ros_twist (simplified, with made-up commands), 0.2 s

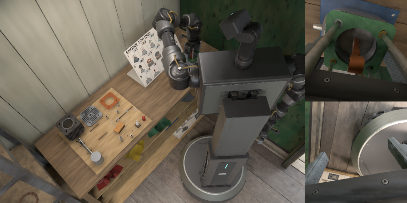R 106 -323 538, 0 0 -100, -97 26 0, 110. L 547 140 978, 0 0 -100, 68 -73 0, 107. Base. Camera -637 315 2332, 52 7 -85, -2 -100 -9

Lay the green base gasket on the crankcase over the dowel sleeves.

right_twist: {linear: {x: 0.000, y: 0.000, z: 0.000}, angular: {x: 0.00, y: 0.00, z: 0.00}}
right_gripper: {position: 0.110}
left_twist: {linear: {x: 0.001, y: 0.003, z: 0.016}, angular: {x: 0.00, y: 0.00, z: 0.00}}
left_gripper: {position: 0.104}
cmd_vel: {linear: {x: 0.000, y: 0.000}, angular: {z: 0.00}}
